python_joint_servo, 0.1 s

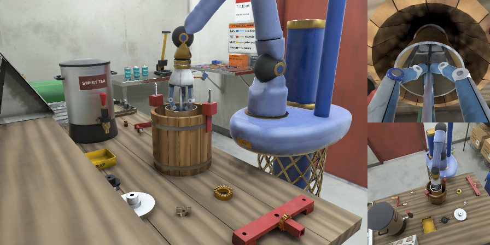R joints 14 6 -20 133 1 39 -79, 328 -178 997, 2 -4 -100, 71 70 -1, 9, tips 0 -11 146, 11 6 146, -12 6 146. Torso joints 576. Base. Camera 934 605 1266, -59 -75 -31, -78 62 -2
arm.servo_j([0.241, 0.109, -0.343, 2.319, 0.023, 0.678, -1.373])
arm.gripper.move(0.009)
arm.move_thumb(0.000, -0.011, 0.146)
arm.move_index(0.011, 0.006, 0.146)
arm.move_middle(-0.012, 0.006, 0.146)
torso.move(0.576)
base.move(0.000, 0.000, 0.000)

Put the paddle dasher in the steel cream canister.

arm.servo_j([0.234, 0.063, -0.344, 2.293, -0.003, 0.748, -1.350])
arm.gripper.move(0.014)
arm.move_thumb(0.000, -0.016, 0.146)
arm.move_index(0.014, 0.008, 0.146)
arm.move_middle(-0.015, 0.008, 0.146)
